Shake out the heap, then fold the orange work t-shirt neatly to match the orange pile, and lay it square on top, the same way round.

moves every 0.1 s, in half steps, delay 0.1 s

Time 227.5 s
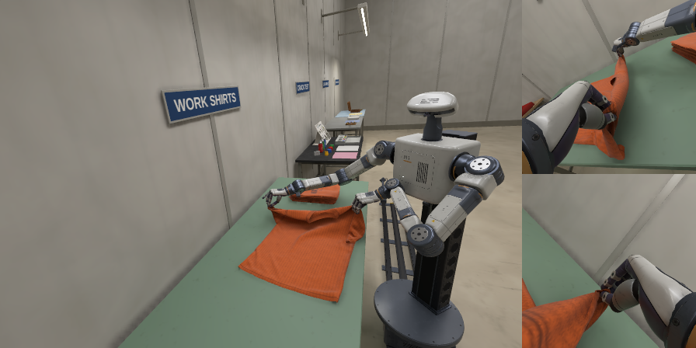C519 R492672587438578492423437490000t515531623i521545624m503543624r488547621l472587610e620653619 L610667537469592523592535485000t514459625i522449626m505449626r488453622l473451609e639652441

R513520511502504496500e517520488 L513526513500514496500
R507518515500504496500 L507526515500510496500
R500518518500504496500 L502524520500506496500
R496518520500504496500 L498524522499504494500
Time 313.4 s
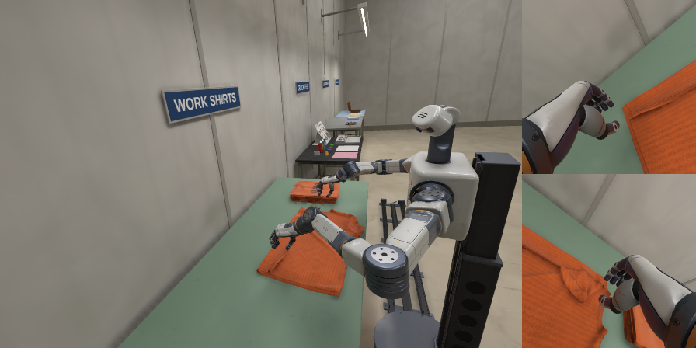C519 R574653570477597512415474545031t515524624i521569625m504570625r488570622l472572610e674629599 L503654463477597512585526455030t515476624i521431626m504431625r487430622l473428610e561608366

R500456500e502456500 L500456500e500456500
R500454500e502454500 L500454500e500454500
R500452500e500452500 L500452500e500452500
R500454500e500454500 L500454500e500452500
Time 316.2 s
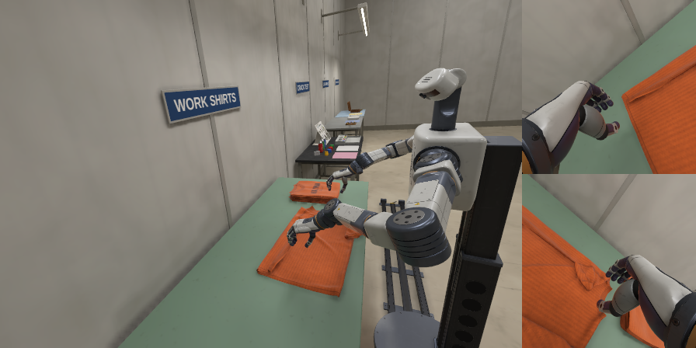C519 R592648560480598508408479532050t515514624i521579625m504579625r488580622l472581610e692606597 L525650449481598510586521454034t515477624i521428626m504429625r487428622l473427610e572581356

R534544479500492498500 L542544472
R534542479498492498500 L542544472
R536544479498492498500e528494497 L544544474498500496500
R534542479500490498500 L544542474
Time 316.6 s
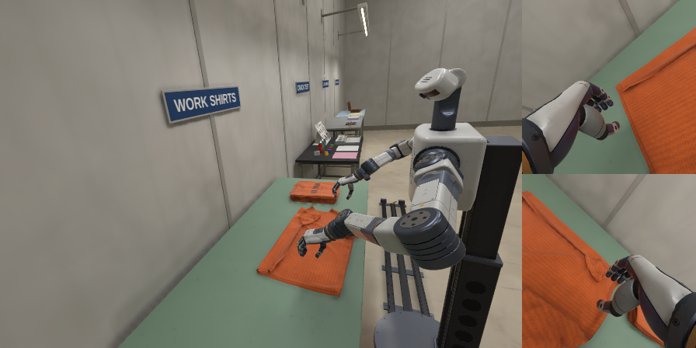C519 R598656556481598506406480528050t515514624i521579625m504579625r488580622l472581610e697607596 L533658444483598509587519454034t515477624i521428626m504429625r487428622l473427610e575581354

R534542479500490496500 L542544474498500496500
R534544479498492496500 L542544474
R534544479498492498500 L542544474500500496500
R534544481500492498500 L542544472
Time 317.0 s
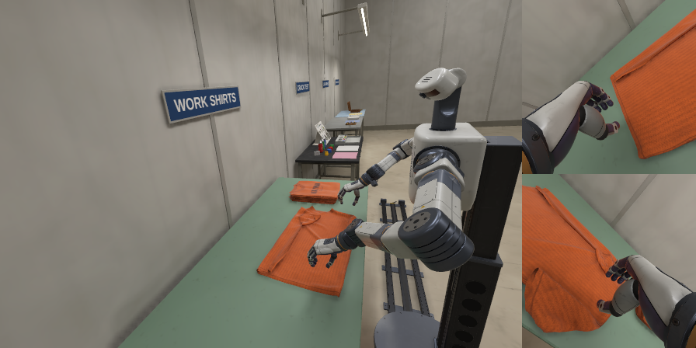C519 R605665551482598504404482522050t515514624i521579625m504579625r488580622l472581610e702607595 L541667439485599508587517454034t515477624i521428626m504429625r487428622l473427610e577581352

R534542481500492498500 L542544472498500496500
R534542481500492496500 L542542474
R529536483500492496500 L534536479
R519526488 L525526484
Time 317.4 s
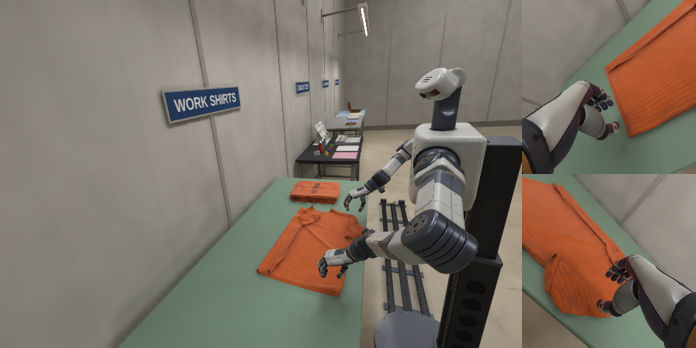C519 R612674547484599503403484516050t515514624i521579625m504579625r488580622l472581610e706608593 L550676433487599507587515454034t515478624i521428626m504429625r487428622l473427610e578582352

R509512493498498500500 L513514491500500498500
R504504496
hold
hold
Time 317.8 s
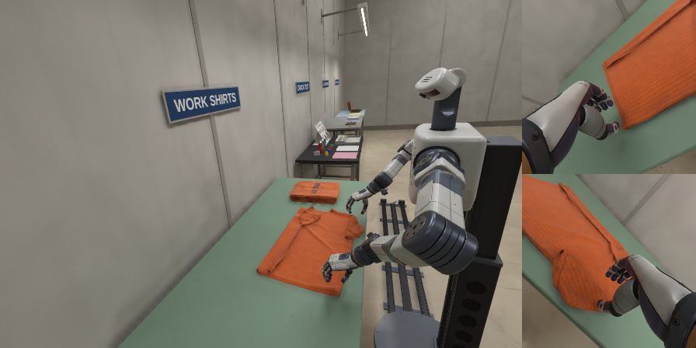C519 R613675547484599502403484516050t515514624i521579625m504579625r488580622l472581610e707608593 L551677432488599507587514454034t515478624i521428626m504429625r487428622l473427610e578582352

hold
R500506498 L500506500
R502516496500498500500 L502516500
R505526493500496500500 L504526500
R507534493500496500500 L504530500
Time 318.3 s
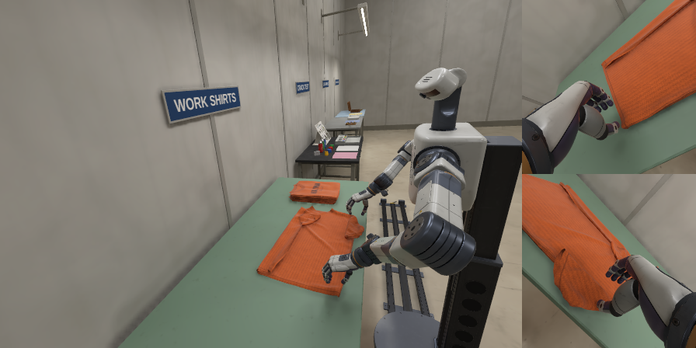C519 R613679546484599502402484514050t515514624i521579625m504579625r488580622l472581610e707610592 L552681432488599507587514454034t515478624i521428626m504429625r487428622l473427610e577584353

R507536491500496500500 L504534500
R507538491500496500500 L504534500
R507538489500496500500 L504534498
R507536491 L504534498
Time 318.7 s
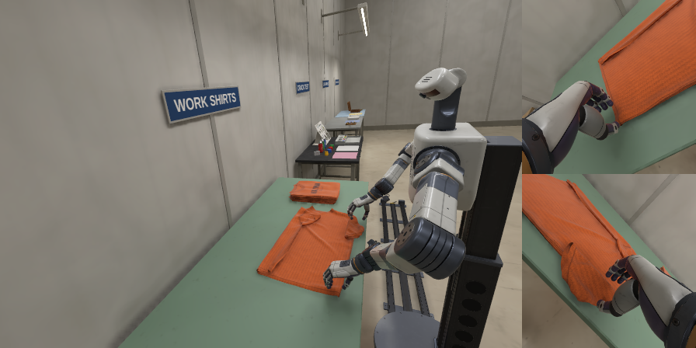C519 R615685544484599502402484512050t515514624i521579625m504579625r488580622l472581610e707613590 L552687432488599507587514454034t515478624i521428626m504429625r487428622l473427610e575588355

R505530493500498500500 L502528500
R504526496500498500500 L504522500e489514513
R502520498 L502518500
R500518500e494504499 L500514500
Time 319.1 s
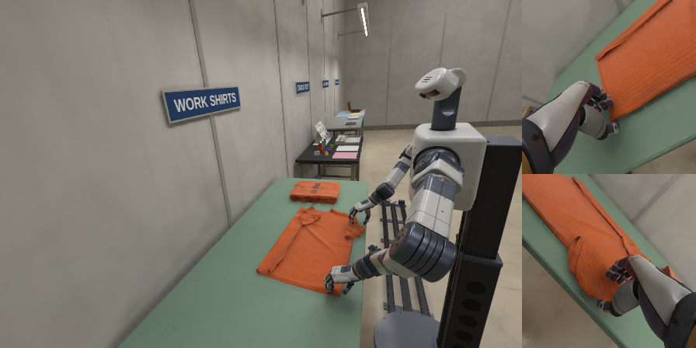C519 R616691543484599502402484510050t515514624i521579625m504579625r488580622l472581610e707616589 L553692432487599507587514454034t515478624i521428626m504429625r487428622l473427610e573591357

R500516500 L500514500
R500516500 L500514500
R500514500 L500512500
R498510500 L500508500
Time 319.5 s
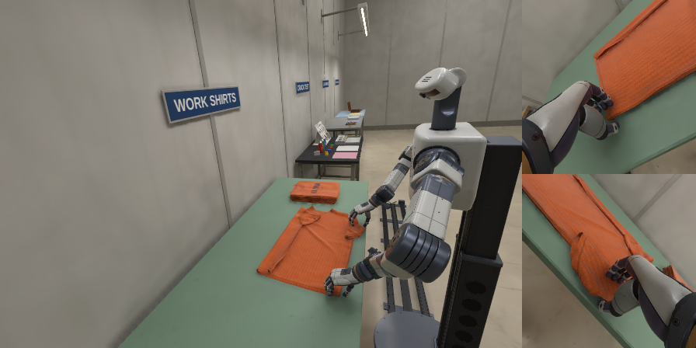C519 R615694543484599502402484510051t515514624i521579625m504579625r488580622l472581610e707617589 L553695432488599507587514454034t515478624i521428626m504429625r487428622l473427610e572593358

hold
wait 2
L498504500
Rt501506500i500495500m500495500r500495500l500497500 Lt500496500i500506500m500504500r500506500l500504500
hold
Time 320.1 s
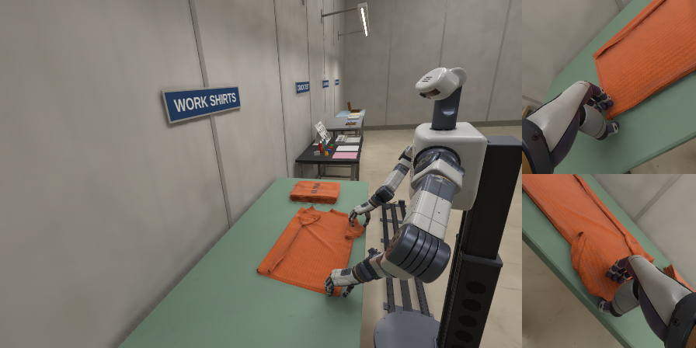C519 R616694543484599501402484510050t515514624i521579625m504579625r488580622l472581610e706617588 L553695432488599507587514454033t515477624i521429626m504429625r487428622l473427610e572593358

R498504502i500495500m500495500r500495500l500497500 L496504500i500506500m500504500r500506500l500504500
R494504503t500504500i500495500m500495500r500495500l500497500 Lt500496500i500506500m500504500r500506500l500505500
Rt500504500i500495500m500495500r500495500l500497500 L494504503t500496500i500506500m500504500r500506500l500505500
R494504501i500495500m500495500r500495500l500497500 Lt500496500i500506499m500504500r500506500l500506500
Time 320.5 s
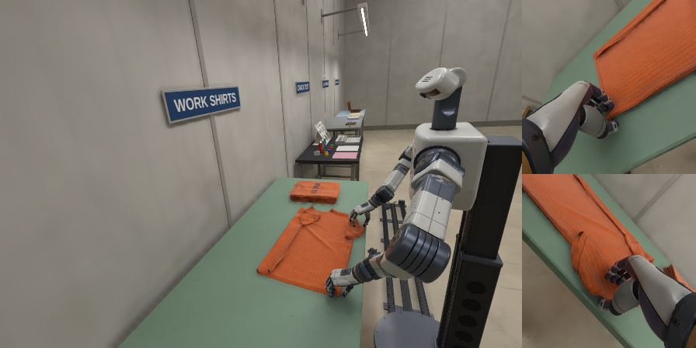C519 R615694543484599501402484510037t515519624i521571626m504571625r488572622l472576610e706617588 L553695432488599507588514454021t515473624i521438626m504435625r487438622l472434610e572593358

Rt500504500i500495500m500495500r500495500l500497500 L496504502t500496500i500506499m500504500r500506500l500506500
R494502501t500504500i500495500m500495500r500495500l500497500 L496504502t500496500i500506500m500504500r500506500l500506500
R494502503t500504500i500494500m500495500r500495500l500496500 L494504503t500496500m500504500r500506499l500506500
R494502503t500505500i500494500m500495500r500495500l500496500 Lt500495500i500505500m500504500r500506499l500506500
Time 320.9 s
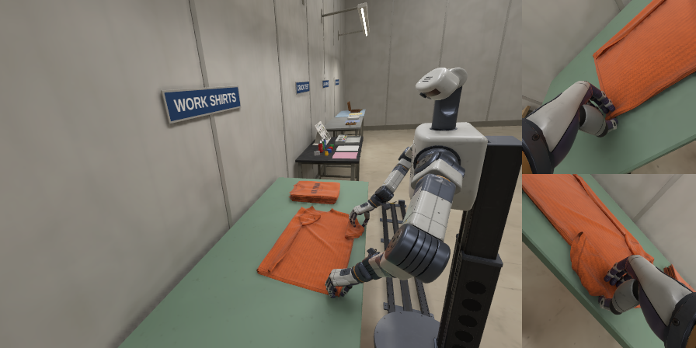C519 R615694543484599501402484510027t515523624i521565626m504565626r488566622l472573610e706617588 L552695432488599507588514454012t515469624i521444626m504440625r487445622l472441610e572593358

Rt500505500i500494500m500495500r500495500l500496500 L496504500t500495500i500506499m500504500r501506500l500506500
R496502500t500505500i500494500m500495500r500495500l500495500 L496504500t500494500i500506499m500505500r501505500l500506500
R494502501t500505500i500494500m500494500r500495500l500494500 L496504502t500494500i500506499m500505500r500504500l500506499
Rt500505500i500494500m500494500r500495500l500494500 L496504502t500494500m500505500
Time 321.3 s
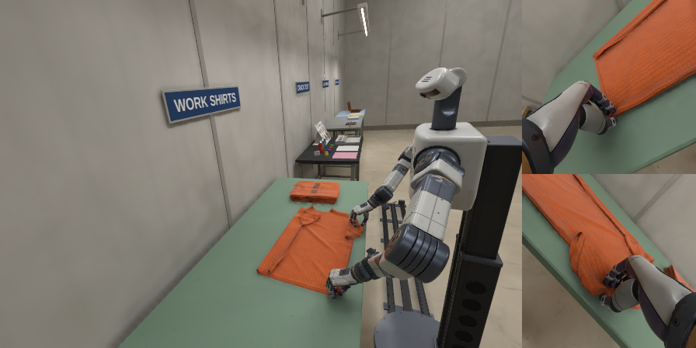C519 R614695543484599501402484510015t515528624i521558626m504559626r488559622l472567610e705618588 L552695433488599507587514454002t515465625i521449626m504446625r488452622l472449610e572593359

R496502500t500505500i500494500m500494500r500495500l500494500 L496504502t500493500i500505499m500505500
R496500500t500505500i500494500m500494500r500495500l501494500 Lt500492499m500505500
R494500501t500505500i500493499m500494500r500495500l501494500 Lt500490499m500505500
R494500501t500505500i500494498m500494499r500495500l500494499 Lt502482494i499508497m500504498
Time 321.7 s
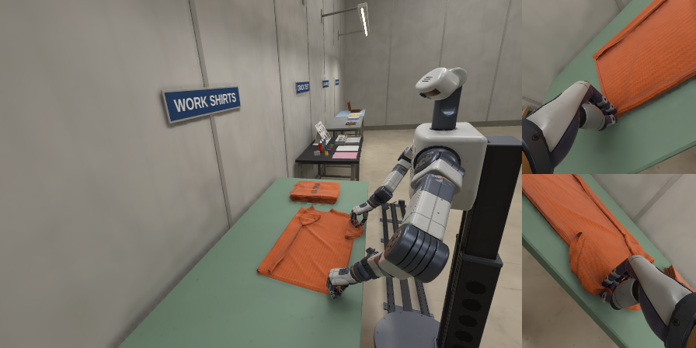C519 R613695543484599501402484510004t515534624i521552626m504552626r488554622l472560610e705618588 L551695433488599507587514454000t515464626i521450626m504449626r487453622l472451609e572593359

Rt500505500r500494500l500494499 L498506498t503470488i498515494m501507496
Rt500507499m500497499l500494500 Lt505460480i497521490m501510494
Rt501515495i499493497m500496498l500494500 Lt505461481
R498502500t503527489i498487494m501493496
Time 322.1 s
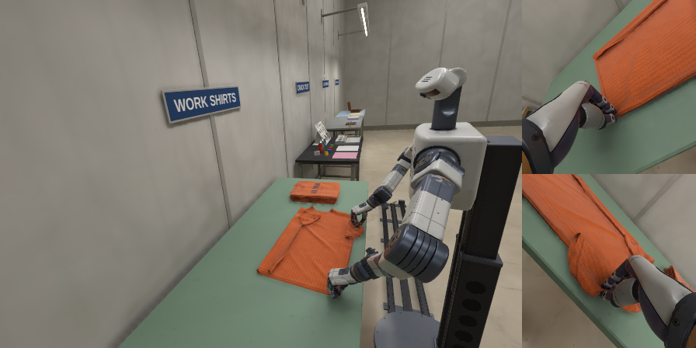C519 R613695543484599501402484510000t515534625i521548625m504548625r488548622l472551609e705618588 L551695433488599507587514454000t514462626i522450626m504451625r487453622l472451609e572593359

Rt504536483i497482491m501491495
hold
hold
hold
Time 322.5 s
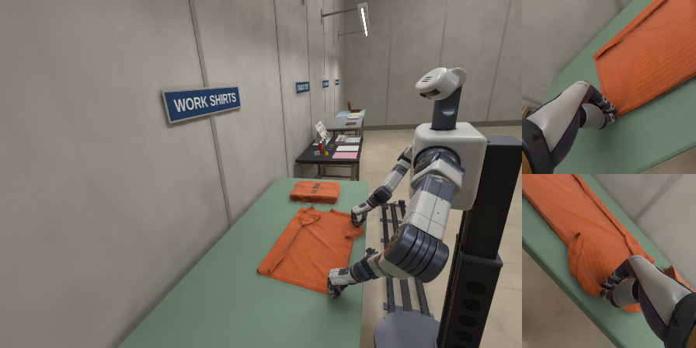C519 R613695543484599502402484510000t515536625i522548625m505547625r488547622l472549609e704618588 L551695433488599507587514454000t514462626i522450626m504451625r487453622l472451609e572593359

hold
Rm500491495
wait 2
R498496500 L498502500
R498492500500502498500 L498498500498500498500
R496486502500504496500 L496494500
R496482502500506496500 L496488500498500498500
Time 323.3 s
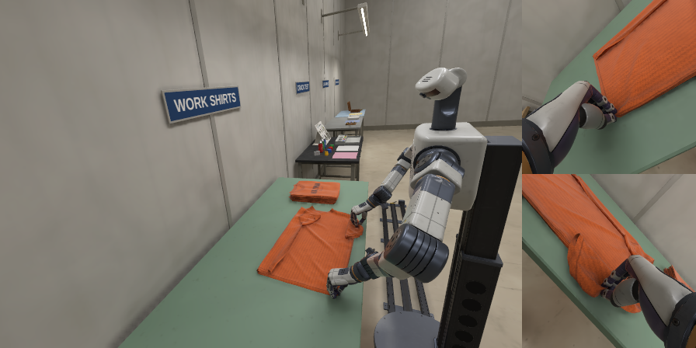C519 R612693544485599502402485512000t515536625i522548625m505547625r488547622l472549609e704618589 L551694433489599506588513453000t514461625i522450626m504451625r487453622l472451609e572593358

R496478502500504496500 L496486502498500496500
R496478504500504496500 L498484502
R496480504500504496500 L498484502498500496500
R496480502500506496500 L496484502498500496500
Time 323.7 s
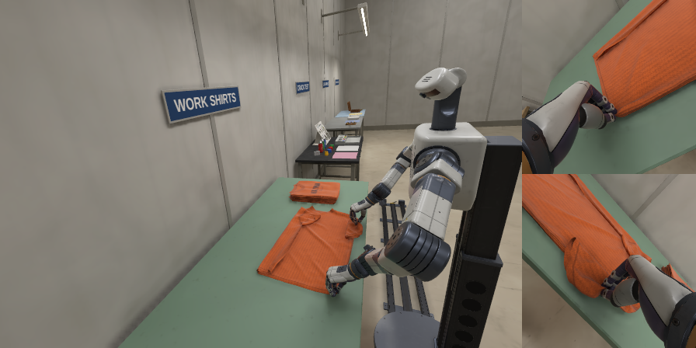C519 R612689544488599502402488514000t515536625i522548625m505547625r488547622l472549609e703616590 L551692433490599505588511453000t513460625i522450626m504451625r487453622l472451609e572590357

R496480502500506496500 L496486502498500496500
R496480502500504496500 L496486500500500496500
R496480502500504496500 L496486500500500496500
R496480502500504496500 L496486500498500496500
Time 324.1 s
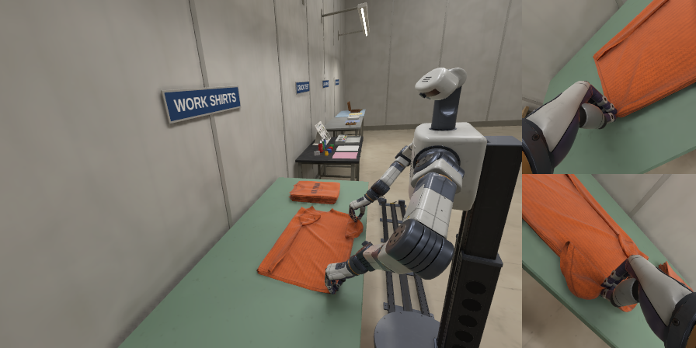C519 R611685545491600502402490518000t515536625i522548625m505547625r488547622l472549609e702616591 L550689434493600504588508453000t513460625i522450626m504451625r487453622l472451609e573588357

R496484502500504496500 L498488502
R498488502500504496500 L498492502
L500496500
R500498500 L500498500
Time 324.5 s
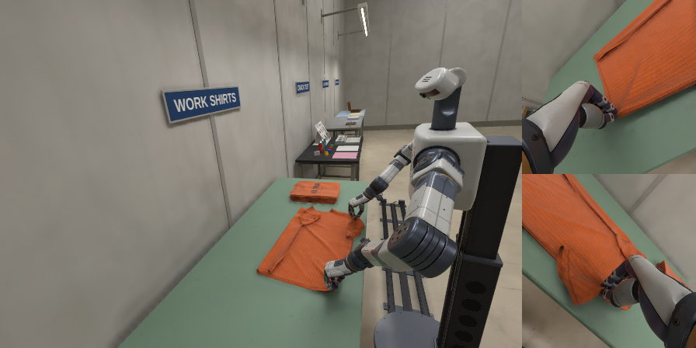C519 R611682545493600502402493521000t515536625i522548625m505547625r488547622l472549609e701615591 L549687434495600503588506453000t513460625i522450626m504451625r487453622l472451609e573587356

hold
hold
hold
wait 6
R496496502500502498500 L496498502498500496500
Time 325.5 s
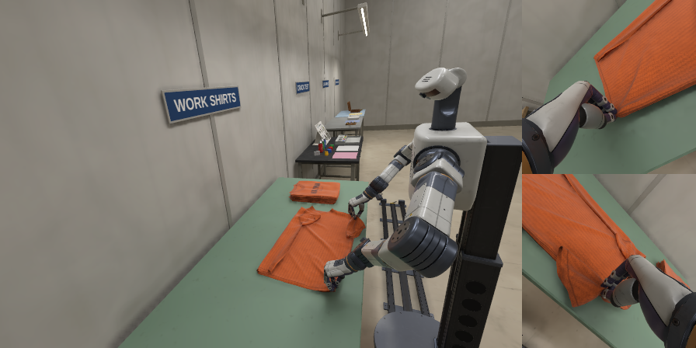C519 R611682545493600502402493521000t515536625i522548625m505547625r488547622l472549609e701615591 L550687434495600503588506453000t513460625i522450626m504451625r487453622l472451609e573587356

R490490505498504496500 L492494503497500494500
R483484508497504492500 L486490505497500494500
R479482510497506490500 L485488507495498492500
R477482512497506488500e465496509 L483486510495498490500
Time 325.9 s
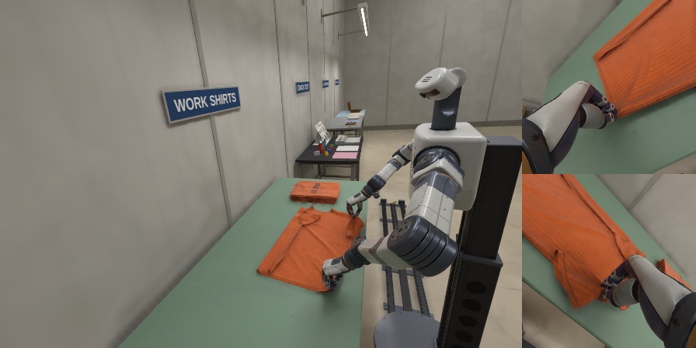C519 R608680547498600500403498524000t515536625i522548625m505547625r488547622l472549609e697615592 L548685435499600500588501453000t513460625i522450626m504451625r487453622l472451609e572587356

R477480512497508488500 L483486510495500490500
R477480512497508488500 L483486510495500490500
R477480512497508488500 L483484510495500490500
R475482512497506488500 L481486510493500491500
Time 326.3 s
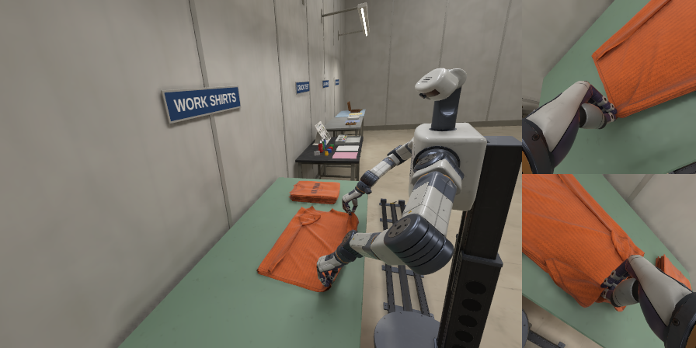C519 R604676549506600498404506529000t515536625i522548625m505547625r488547622l472549609e691615593 L544682437506600497588493454000t513459625i522450626m504451625r487453622l472451609e571586357

R473484515497506488500 L477488512493500491500
R469486517497508488500 L475492514495500488500
R468488519497508486500 L471492515495500488500
R465490517495508486500 L467492517493500489500
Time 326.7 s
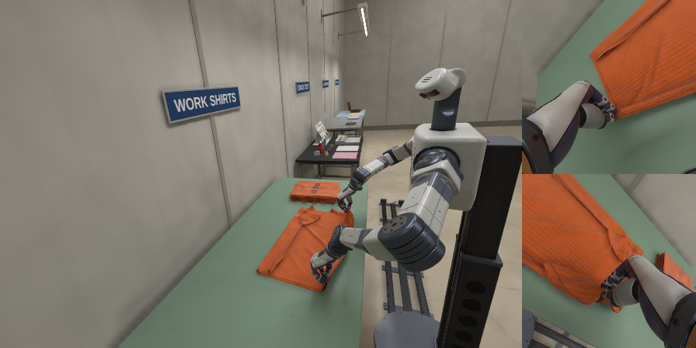C519 R598673552515599495407516533000t515536625i522548625m505547625r488547622l472549609e683615594 L540680439514599493587485454000t513459625i522450626m503451625r487453622l472451609e568586360

R466492519495508488500 L467494517493500489500
R466490519495508488500 L467494517493500489500
R466492519495508488500 L469494515495500488500e475498528
R465496517495508488500 L469498515495500488500
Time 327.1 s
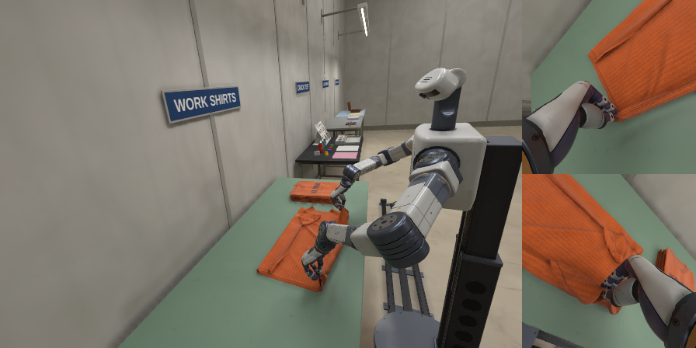C519 R592671556523597490411525538000t515537625i522548625m505547625r488547622l472549609e675615593 L534679442522597488586475455000t513458625i522450626m503451625r487453622l472451609e563587365

R466502519495506488500 L471504515495500488500
R466508519495506488500 L473510515493500489500
R466510519495504488500 L475512514493500489500
R467512517495504488500e457498492 L473512513493500489500
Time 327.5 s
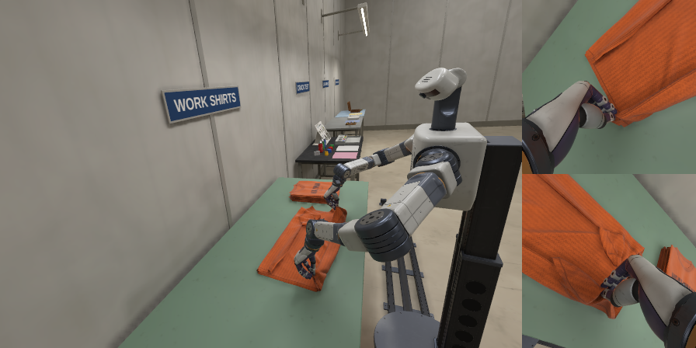C519 R584672560531594484415535540000t515537625i522548625m505547625r488547622l472549609e667615592 L528680445531594484583465457000t513458625i522450626m503451626r487453622l472451609e558588371

R468512519495506488500e459496492 L473512513493500489500
R468512519495506488500 L473512513493500489500
R466512519495504488500 L475512514495500488500
R469516517495502488500 L477514512495500490500t506467483
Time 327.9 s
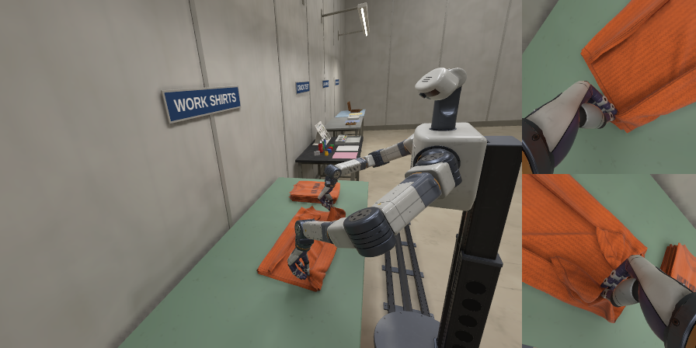C519 R578674563538591480420543541000t515537625i522548625m505547625r488547622l472549609e659615590 L523682448538590480580457458000t513457624i522450625m503451626r487453622l472451609e554590379

R473520515495502490500 L481516510495500490500
R479524512495502492500 L485516507495500492500
R481526510497502492500 L487516507495500492500
R483528510497500492500 L487518507495500492500
